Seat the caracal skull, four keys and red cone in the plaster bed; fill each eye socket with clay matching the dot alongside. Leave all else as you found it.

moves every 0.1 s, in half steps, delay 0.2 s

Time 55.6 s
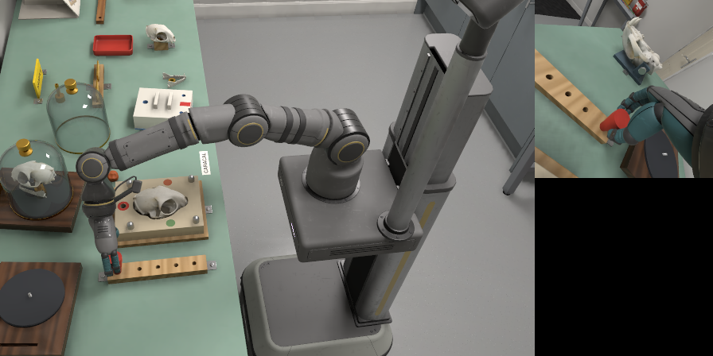C548 R441753406500600500517500402031t513517605i520560605m505560605e506694457

Rt500500499i500499500m500495500
Rt500504499i500498499m500499499
Rt501512497i499495498m500497498
Rt501519495i499492498m500494497
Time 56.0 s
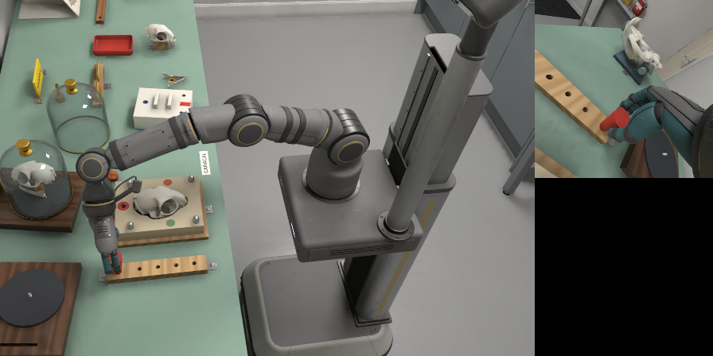C548 R441753406500600500517500402026t513518605i520557606m505556606e506694457

R500490500t502520495i499491498m500492497
R500476500t502518495
R500454500i498490497
R502432502
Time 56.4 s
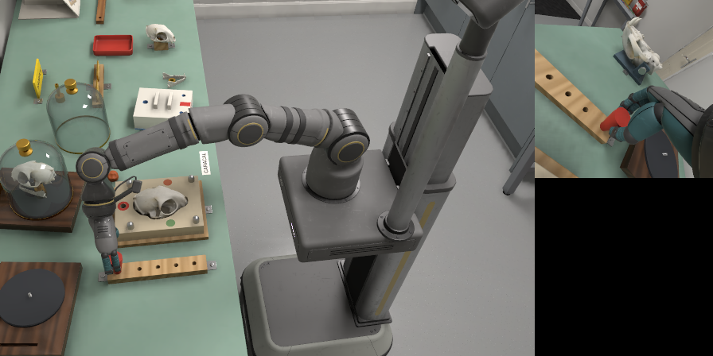C548 R441753406500600500517500402023t513521604i520557605m506556605e506694457

R501422516t501514497i498491498m499494498
R498428538t501511497i499492498m499495498
R494448570e509470524
R493470598
